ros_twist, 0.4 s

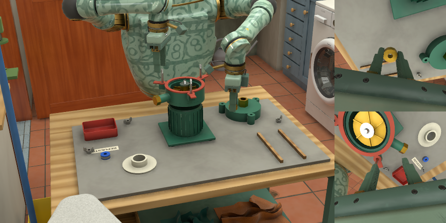R 490 -138 284, -1 0 -100, 86 -51 0, 51. L 602 80 154, -1 -1 -100, -88 47 1, 27. Base. Camera 1910 -436 836, -87 19 -45, 24 97 -4

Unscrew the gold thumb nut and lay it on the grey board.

right_twist: {linear: {x: 0.001, y: 0.178, z: -0.035}, angular: {x: 0.00, y: 0.00, z: 0.00}}
right_gripper: {position: 0.051}
left_twist: {linear: {x: 0.045, y: 0.054, z: -0.225}, angular: {x: 0.00, y: -0.01, z: -0.14}}
left_gripper: {position: 0.000}
cmd_vel: {linear: {x: 0.000, y: 0.000}, angular: {z: 0.000}}
